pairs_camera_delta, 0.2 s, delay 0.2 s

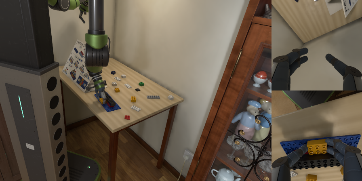R -220 61 1233, 6 82 57, -52 -46 72, 41, tips 0 -28 144, 12 30 146, -12 30 146. L -402 -580 1577, 0 64 76, -100 6 -5, 44, tips 0 31 145, 12 -30 147, -12 -30 147. Base. Camera 698, 11 -87 -48

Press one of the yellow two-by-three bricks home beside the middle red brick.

R: position x=-1 y=+12 z=+7 rotation rx=-1.2 ry=-1.3 rz=+2.0 grip=-15 thumb thumb_x=+0 thumb_y=+26 thumb_z=-9 index index_x=+0 index_y=-21 index_z=-6 middle middle_x=+0 middle_y=-20 middle_z=-5 | L: position x=+0 y=+0 z=+0 grip=+1 thumb thumb_x=+0 thumb_y=+0 thumb_z=+0 index index_x=+0 index_y=+0 index_z=+0 middle middle_x=+0 middle_y=+0 middle_z=+0 | base forward=+0 left=+0 turn_left=+0.0
